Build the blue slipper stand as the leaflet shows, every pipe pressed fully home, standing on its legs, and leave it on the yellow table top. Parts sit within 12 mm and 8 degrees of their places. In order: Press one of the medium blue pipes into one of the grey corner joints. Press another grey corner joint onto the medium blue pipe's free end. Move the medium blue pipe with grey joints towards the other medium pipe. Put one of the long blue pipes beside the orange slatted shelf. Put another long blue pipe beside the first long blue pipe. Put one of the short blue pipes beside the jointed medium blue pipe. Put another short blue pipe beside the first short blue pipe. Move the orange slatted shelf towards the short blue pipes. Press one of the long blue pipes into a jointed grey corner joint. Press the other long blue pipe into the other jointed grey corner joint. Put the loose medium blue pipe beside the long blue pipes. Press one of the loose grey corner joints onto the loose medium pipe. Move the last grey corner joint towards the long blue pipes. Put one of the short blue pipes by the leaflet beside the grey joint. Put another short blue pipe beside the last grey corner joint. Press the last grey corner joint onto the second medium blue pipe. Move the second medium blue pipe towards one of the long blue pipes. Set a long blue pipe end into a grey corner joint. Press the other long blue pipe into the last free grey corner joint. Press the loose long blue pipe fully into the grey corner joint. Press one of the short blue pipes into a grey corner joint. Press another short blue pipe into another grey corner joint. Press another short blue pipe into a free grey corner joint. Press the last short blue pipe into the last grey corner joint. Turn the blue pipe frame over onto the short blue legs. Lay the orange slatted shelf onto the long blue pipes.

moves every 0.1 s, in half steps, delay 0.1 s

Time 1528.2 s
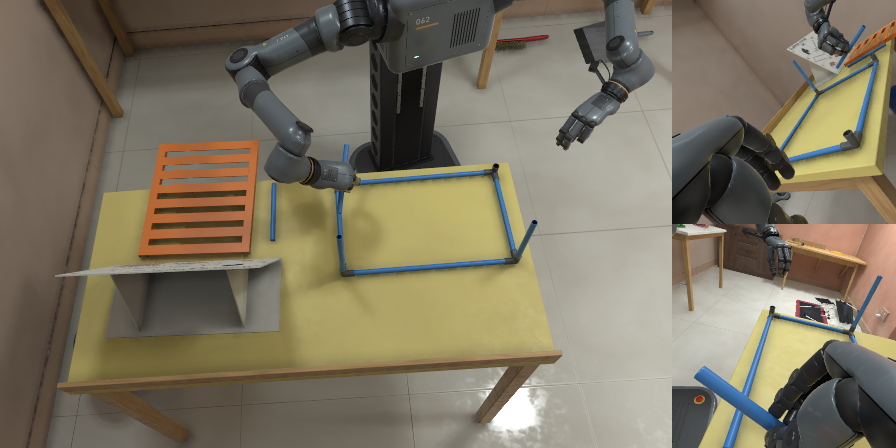C560 R495789452511589545598498481007t516532624i524554625m506555624r487542557e431757514 L632792475468591472569542559035t517479623i526428624m506428625r487460567e671752589

R601468513532512491500
R600468511534512492500
R598472513532512491500
R601478513531512490500 L501500501
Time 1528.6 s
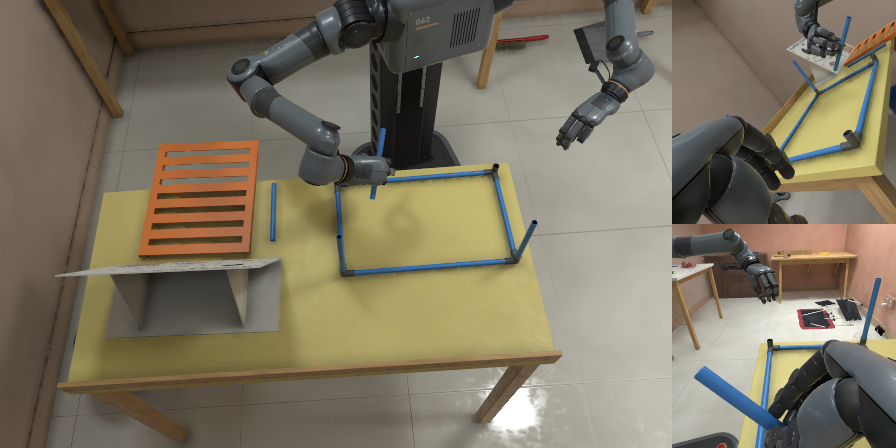C560 R517782456519575564596499472007t516532624i524554625m506555624r487542557e434757504 L632792475468591472569542559035t517479623i526428624m506428625r487460567e671752589

R603484514530512487500 L500500500
R603490514532512485500 L500500500
R603496514532512483500
R603498514532514483500
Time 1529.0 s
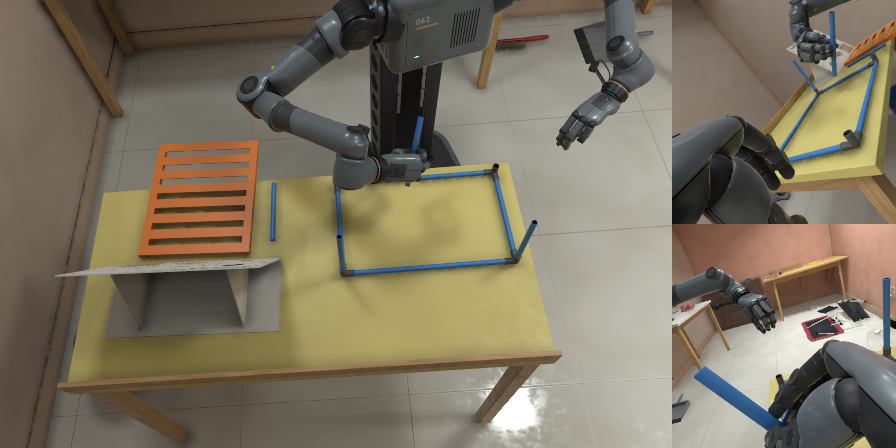C560 R539779460530556577593498465007t516532624i524554625m506555624r487542557e441764495 L632792475468591472569542559035t517479623i526428624m506428625r487460567e671752589

R601500515532514483500
R603500517532514483500
R604500515532514483500e543544482
R604500515530514484500
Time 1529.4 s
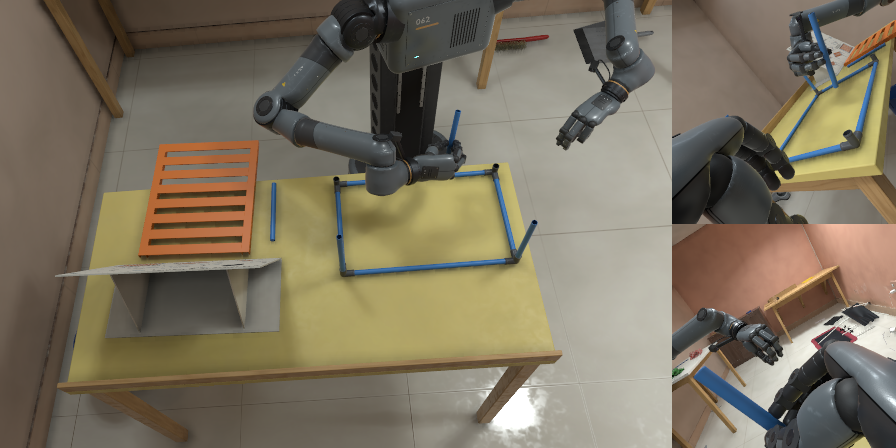C560 R561778464543532585590497456007t516532624i524554625m506555624r487542557e450774490 L632792475468591472569542559035t517479623i526428624m506428625r487460567e671752589

R604500515530514484500
R600500517530514484500
R589508515526514486500
R573514511522512487500
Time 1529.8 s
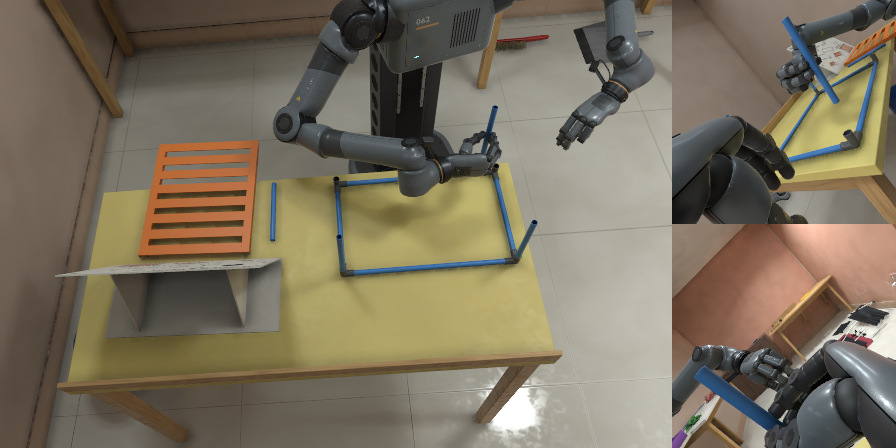C560 R583777468552508585585499448007t516532624i524554625m506555624r487542557e462784488 L632792475468591472569542559035t517479623i526428624m506428625r487460567e671752589

R547522507515508492500
R527526503508506497500
R510524501
R503516500
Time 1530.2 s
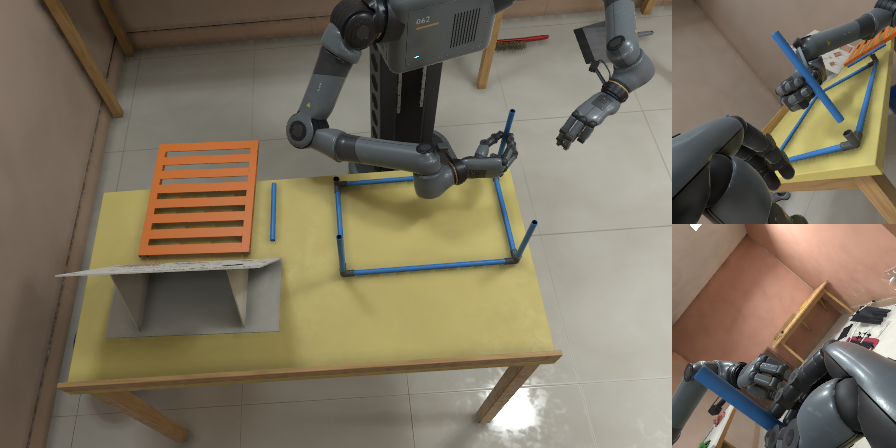C560 R590782469556500583583500444007t516532624i524554625m506555624r487542557e467789490 L632792475468591472569542559035t517479623i526428624m506428625r487460567e671752589

R500508500
hold
hold
hold
R503502500497500503500
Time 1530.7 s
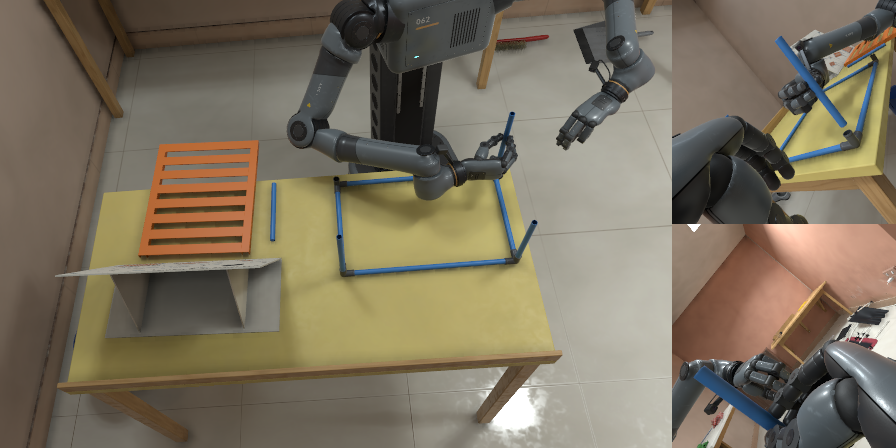C560 R590783469556500583583500444007t516532624i524554625m506555624r487542557e467789490 L632792475468591472569542559035t517479623i526428624m506428625r487460567e671752589

R506504500496500507500
R506508500495500512500
R506510500494500516500
R507510498492500517500
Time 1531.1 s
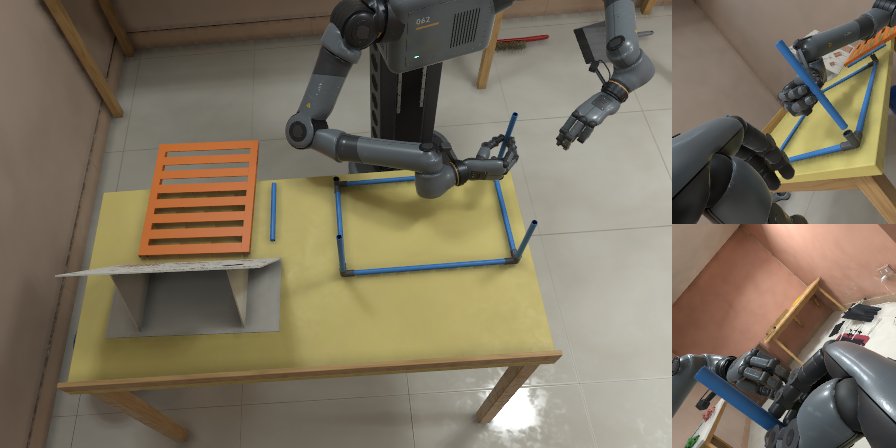C560 R591785468556507583583505444007t516532624i524554625m506555624r487542557e466786487 L632792475468591472569542559035t517479623i526428624m506428625r487460567e671752589

R508510500491500516500
R507508501492500515500
R504506501495500512500
R501506501497500506500t504520493i499488495m500491495r500501499
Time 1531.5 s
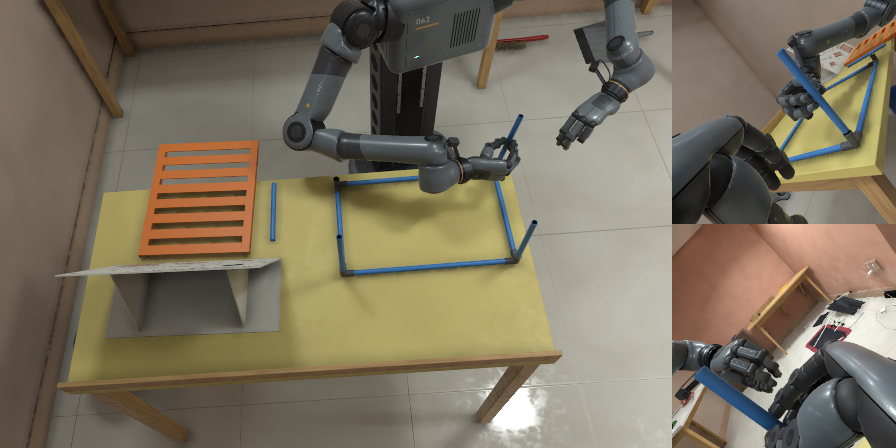C560 R592787468554517582582511444007t516532624i524554625m506555624r487542557e465782482 L632792475468591472568542559035t517479623i526428624m506428625r487460567e671752589

R500506500
R499506499
R500504500
R501502501
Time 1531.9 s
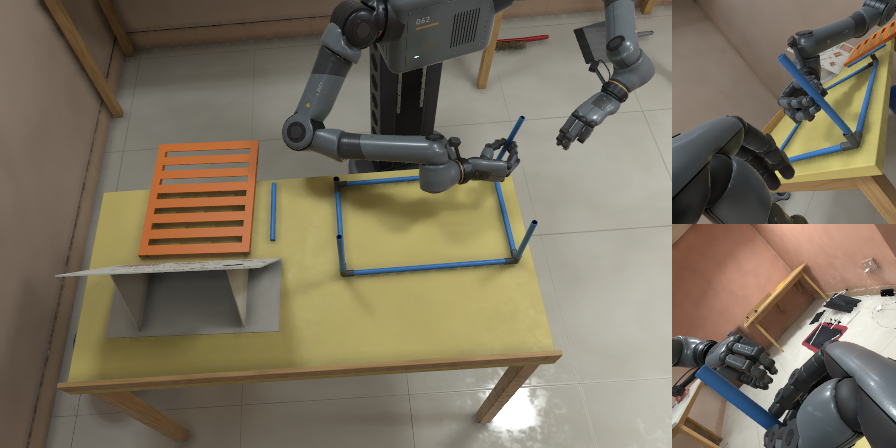C560 R592788468554518582582511444006t517532624i524555625m506554624r486543556e465782482 L632792475468591472569542559035t517479623i526428624m506428625r487460567e671752589

R503502503
R501502501501500499500
R500502500501500496500
R491504495505500488500
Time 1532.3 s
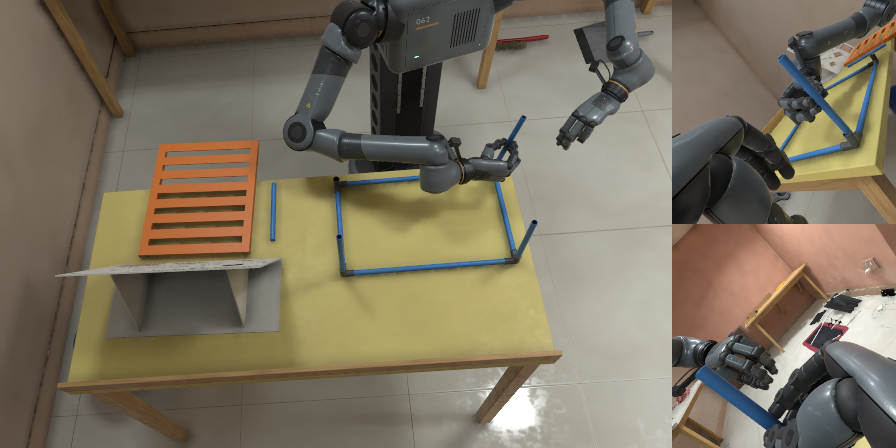C560 R593788468554517582582510444006t518532624i524555625m506554624r486543556e466783483 L632792475468591472569542559035t517479623i526428624m506428625r487460567e671752589

R483506492509500481500
R483510492509502481500
R487512494506500487500t501520494e504518522
R490516496504500490500e504514514
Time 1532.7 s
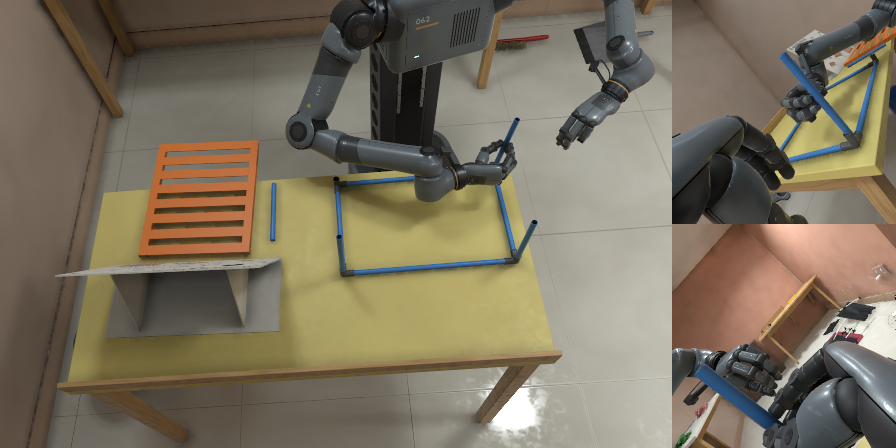C560 R590789467556506583583503444000t519540622i524550623m506549621r486543556e467788489 L632792475468591472569542559035t517479623i526428624m506428625r487460567e671752589

R493512496502500491500t500513495i499493497m500498499e506514514
Rt501513495m500499500
R499500499501500499500t499499502i500501501m500504504r500497511
R500500500
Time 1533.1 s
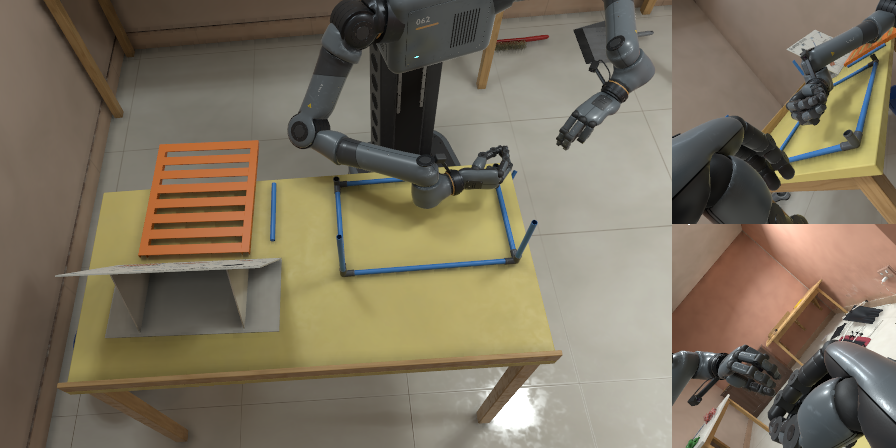C560 R589791467556502583583501444000t517541622i524552624m506549622r487542558e467790491 L632792475468591472569542559035t517479623i526428624m506428625r487460567e671752589

Rt499501502
Rt500503499i500498499m500500501r500500502
Rt501511496i499493498m500495498r500501498
Rt502519492i499489496m500491495r500500497
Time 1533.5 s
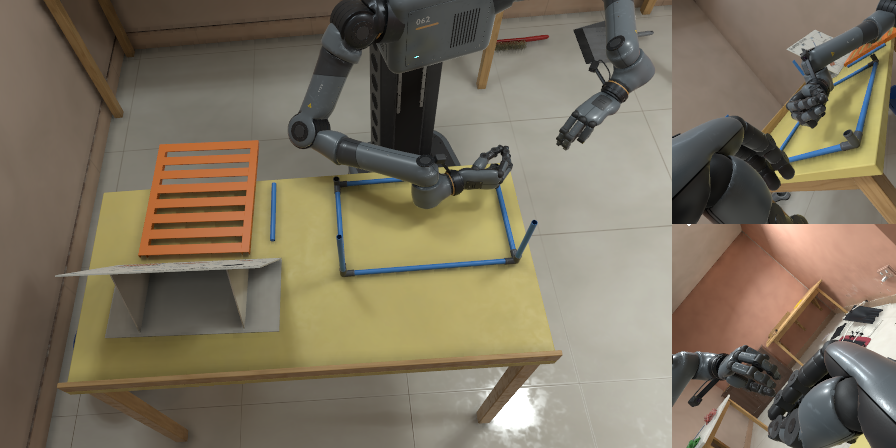C560 R589791467556502583583501444000t517541623i524552624m506550624r487540566e467790491 L632792475468591472569542559035t517479623i526428624m506428625r487460567e671752589

R500500500t502513495i499492497m500494497r500500497
Rt501504499i500497499m500499500r500500497
Rt501501499i500499499m500501500r500500497
Rt500501499m500501500
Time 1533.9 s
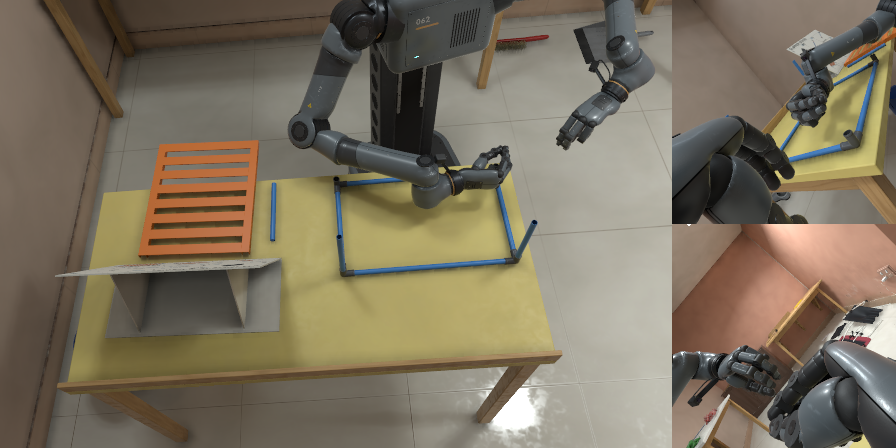C560 R589791467556502583583501444000t517541623i524552625m506550624r487540562e467790491 L632792475468591472569542559035t517479623i526428624m506428625r487460567e671752589

Rt500496500i500505501m500507501r500500501
Rt500485501i501514502m500516502r500500503
Rt500477501i502522501m500519501r500500505
Ri502517500m500519500r500500504
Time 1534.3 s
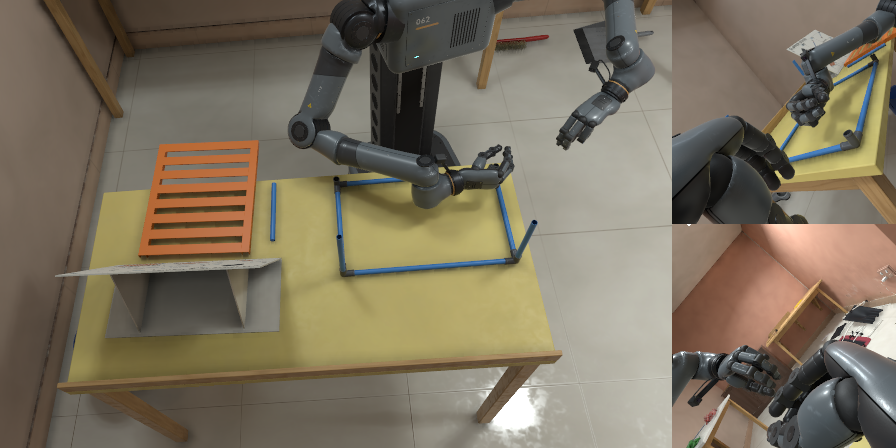C560 R589791467556502583583501444019t517528624i525565626m506564625r487540564e467790491 L632792475468591472569542559035t517479623i526428624m506428625r487460567e671752589

Rt500489500i501511499
hold
Ri500502499
hold
hold
